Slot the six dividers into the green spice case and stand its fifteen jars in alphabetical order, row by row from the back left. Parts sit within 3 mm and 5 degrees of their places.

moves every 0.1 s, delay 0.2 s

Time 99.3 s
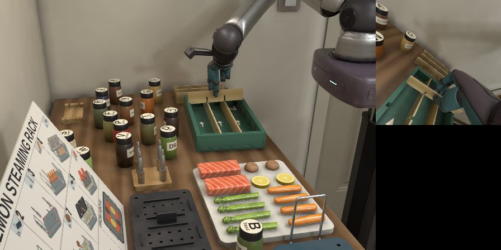C525 R523617562504600507488493599000t515538624i524552625m506552625r490542556l478542551e575530594

hold
hold
hold
R501500500499500501500
hold
R502502500
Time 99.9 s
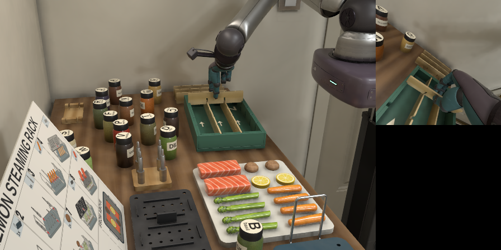C525 R523618561501600507488493599000t515538624i524552625m506552625r490542556l478542551e576531594

R502503500
R501506500
R501509500
R501511500e498510501
R501511499
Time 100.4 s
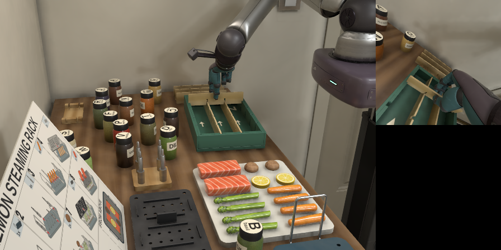C525 R523620562500600506488494599000t515538624i524552625m506552625r490542556l478542551e576532595

R501511499
R501511499
R501511500
R501510500
R501507500
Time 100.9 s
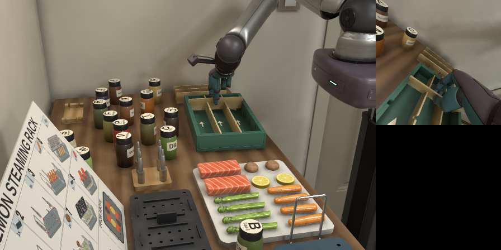C525 R523624562500600506488494599000t515538624i524552625m507552625r490542556l478542551e575535595

R501504499
hold
hold
hold
Rt501506498i499497499m500497498
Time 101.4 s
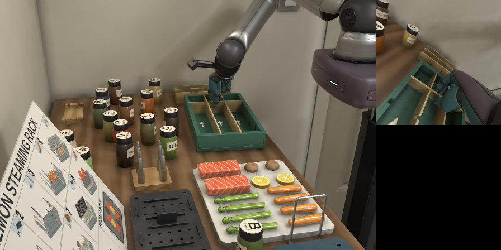C525 R523627562500600506488494599001t515537624i524553626m507553625r490542556l478542551e574536595

R501501500t500499500i500499500m500499500
R501499500t500498500i500502500m500502500
R501495500t500496500i500504500m500504500
R501483499t500490500i501513500m500514500r500499502l500499501
R500471502t500490500i500513500r500497503l501497503e511483503
R496462515t500495500i500509500r500499506l501498505e521476505
R492462531500499501500m500502500r500500504e531473507
R487473547r500500503l500500502e535478509
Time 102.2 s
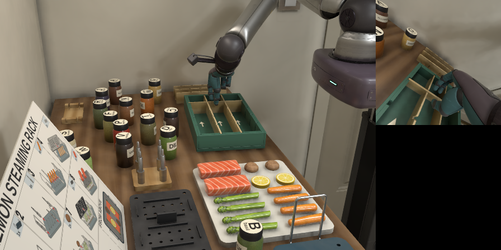C525 R523620563500600506488494599024t515527624i524566626m507566626r490540560l478539554e577532595

R484488559500498501500r500500502l500500502e534487509
R482500565501497500500r500500502e528495508
R481506568501497500500r500500502e525501508
R481510568501497500500r500500502l501500502e520505507
R482512566501498501500r500500502e514509506
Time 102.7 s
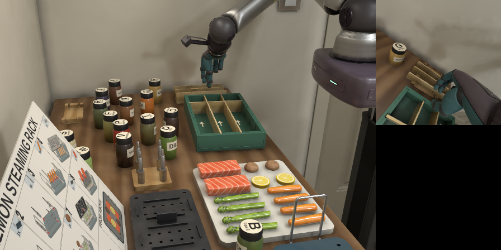C525 R516615585500600506486494599024t515527624i524566626m507566626r490540564l478539557e589526599

R485516555501498501500e508512505
R490517541l500500501e504513504
R494514524
hold
hold
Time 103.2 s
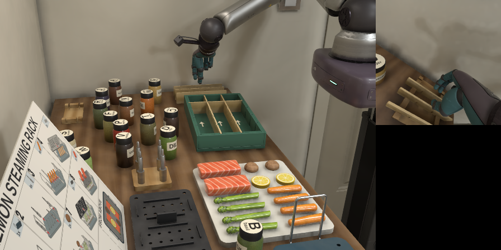C525 R510620605499600507483493598024t515527624i524566626m507566626r490540566l479539559e593530600

hold
hold
R501506499t500504501i500494500m500494500
R501512499
R501517499t500504500i500494500m500494500
R500517499t500506500i500494500m500494500
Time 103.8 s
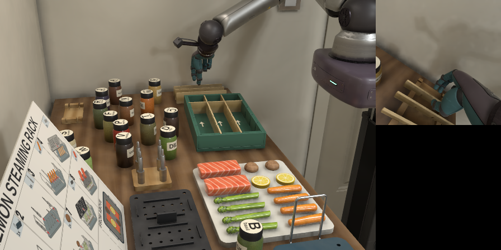C525 R510622606499600507483493598019t515529625i524564626m507563626r490540566l479539559e592532601

R501514499t500506500i500494500m500494500
R501509499t500505500i500494500m500494500
R501504499t500506500i500493500m500494500
Rt500506500
Rt500503499i499497499m499498499
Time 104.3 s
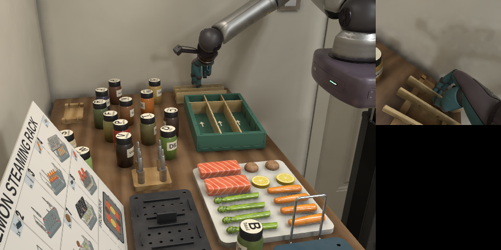C525 R510628606499600507483493598003t515537625i524555626m507554626r490540566l479539559e591535601

Rt501508497i498496498m499496497r500500499l500500499
Rt502513494i498495497m499494496r500500497l501500497
R501500499t502515494i499496497
R501498499r500500497l501501497
R501485499r500500497l501501497e504494500
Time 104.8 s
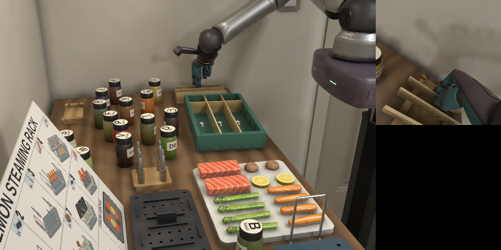C525 R510628606499600507483493598000t515537625i523551626m506552625r490540564l479539558e590535601

R501470497e507485499
R504455487t501512496i498494498r500500497l500500498e509474497
R508450473500501500500e508469495
R513458455r500501497l500500498e501472493
R516472441500502500500e492481493
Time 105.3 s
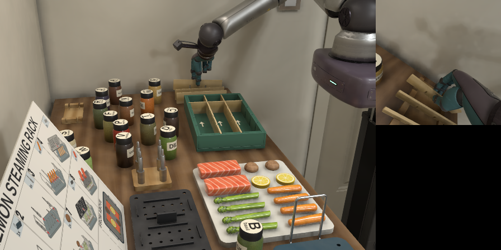C525 R510619605499600507483493598000t515538624i524553625m506553625r490540560l479540554e593528600

R518487431e483491493
R519496427500502500500r499501498l500501499e474499492
R520501426e467504490
R520503425500502500500e461508488
R520504425r500502499l500501499e455508484
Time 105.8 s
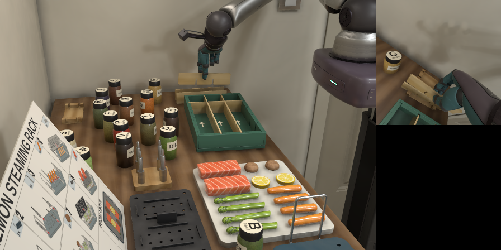C525 R516611581498600507486493599000t515538624i523553626m506553625r490541557l479541552e587524597

R520504427500502499500e449496475
R518503437e450483468
R515502449e457481468
R510501467500501500500e473487479
Re486494489
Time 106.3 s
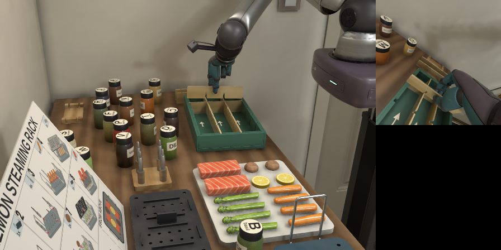C525 R523612553499600508488492599000t515538624i523553626m506553625r490543556l478542551e568522588

hold
hold
hold
hold
R500504500500499496500
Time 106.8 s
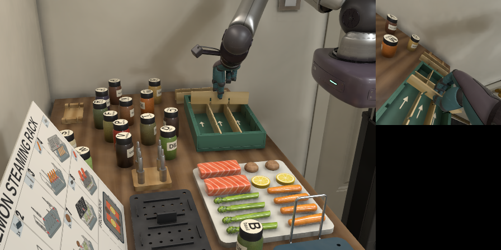C525 R525613547499600508489492599000t515538624i523553626m506553625r490543556l478542551e564521585

R499508500500498492500
R499511500500498492500
R499510500500499494500
R500508500
R499505500
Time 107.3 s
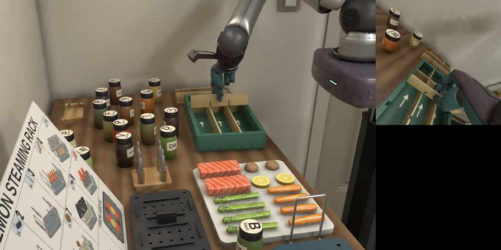C525 R525616547506600508486493599000t515538624i523553626m506553625r490543556l478542551e562522584

R501505500500500502500
R502505500500500504500
R503504500
R502502500
hold
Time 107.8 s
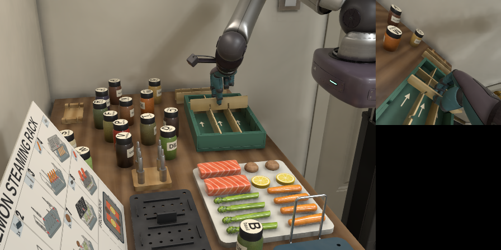C525 R525618547505600507486493599000t515538624i523553626m506553625r490543556l478542551e562524584

hold
hold
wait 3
R501500501
hold
hold
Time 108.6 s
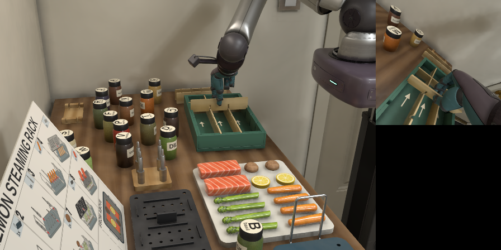C525 R525618547504600507486493599000t515538624i523553626m506553625r490543556l478542551e562524584

hold
hold
R501502500500500501500
R501504500
R501507500
R501509499
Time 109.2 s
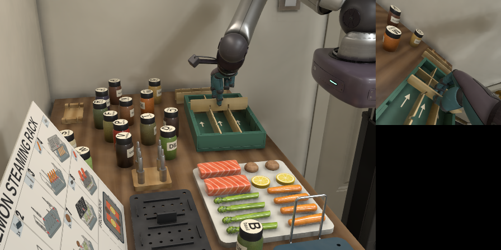C525 R525619547504600507487493599000t515538624i523553625m506553625r490543556l478542551e562524584

R501511500e497510501
R501511500e497511501
R501511500
R501510500
R501511500
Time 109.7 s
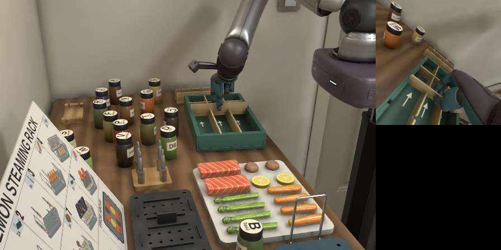C525 R525623547503600507486493599000t515538624i523553625m506553625r490543556l478542551e560527584

R502511500
hold
R501504500
hold
hold
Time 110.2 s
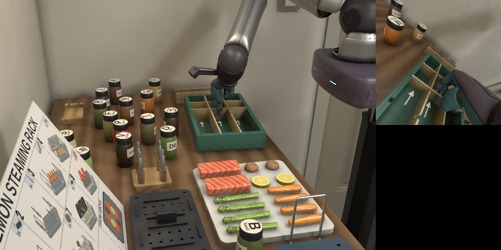C525 R525627547503600507486493599000t515538624i523553625m506553625r490543556l478542551e559530584

Rt500509497i499496498m500496498
Rt500503499i500499499m500499499
R501500499t500499500i500501500m500501500
R501496499t500497500i500503500m500503500
R501485500t500495500i500505500m500505500
R501474502t501488500i500513500m500513500r500498504l500498504
R498466513500499501500t501492500i500511500m500511500l500499503e522474508
R494466526i500507500r500498507l501498505e532474514
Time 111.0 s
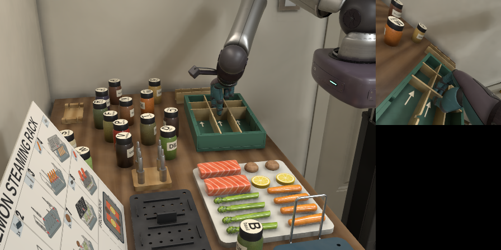C525 R525625547503600507486493599008t514534624i523557625m507557625r490543556l478542551e560527584

R490477543r500500504
R487489554500499501500r500500504l500500502
R485498561500499502500r500500502l500500502e538491518
R484502564r500500502e536495517
R484503565500499502500r500500502e533498515
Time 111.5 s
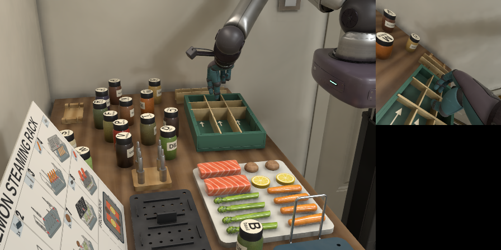C525 R521615561502600507485493599025t515527624i523566625m507567625r490541563l478540556e574519590

R485504565500499502500l500500502e530500513
R485505564500498502500r500499501e526502511
R485506561l501500501e521505510
R488511550501499502500
R492514536
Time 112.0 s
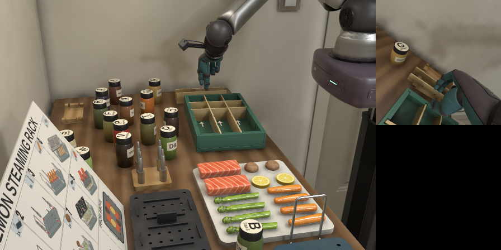C525 R514617586500600507484494598025t515527624i523566625m507567625r490541566l478539559e585519595

R496512520
hold
hold
R501500500
hold
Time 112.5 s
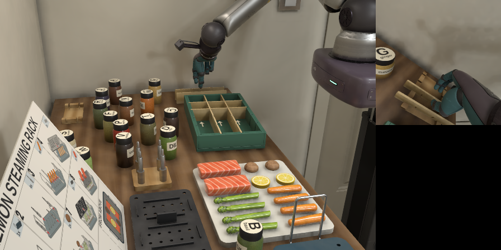C525 R511621598499600507483493598025t515527624i523566625m507567625r490540566l479539559e586522596

hold
hold
hold
R501499498
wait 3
R501505499t500504500i500496500m500495500
R501511498
R501517498t500504500i500495500m500495500
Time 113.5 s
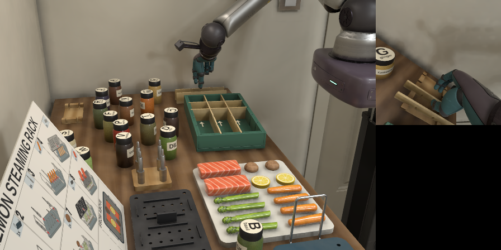C525 R511622598499600507483493598024t515527624i523566625m507567625r490540566l479539559e586522596

R501517498t500503500i500495500m500495500
R501514499t500503500i500495500m500495500
R501509499t500503500i500495500m500495500
R501505500t500503500i500495500m500495500
Rt500504500i500495500m500495500
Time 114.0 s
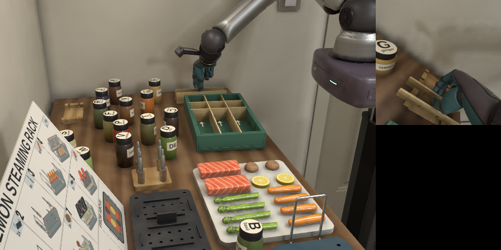C525 R511628598499600507483493598010t515533624i524558625m507558625r490540566l479539559e584526597

Ri500495500m500495500
Rt500504500i500496500
Rt500502499i500499499m499499499
Rt500507498i499497498m499497498r500500499l500500499
R501497499t501511496i498495498m499495497r500500497l500500497e502502501
